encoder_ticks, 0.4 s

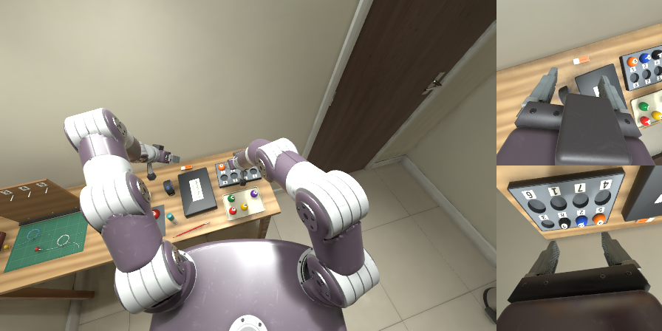R joints -27 38 61 49 74 -4 -67, 558 43 146, 53 18 -83, -32 95 1, 80. L joints 26 54 8 92 -89 -19 55, 565 358 189, 51 -11 -85, -20 -98 1, 80. Torso joints 851. Base. Camera 14 0 916, 57 -1 -82, -2 -100 0
1745,2478,2740,2603,2891,1999,1284,80,2348,2666,2141,3094,1037,1830,2676,80,851,0,0,2048

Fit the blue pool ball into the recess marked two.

1745,2432,2788,2607,2882,1999,1294,80,2348,2666,2142,3094,1039,1831,2675,80,851,0,0,2048
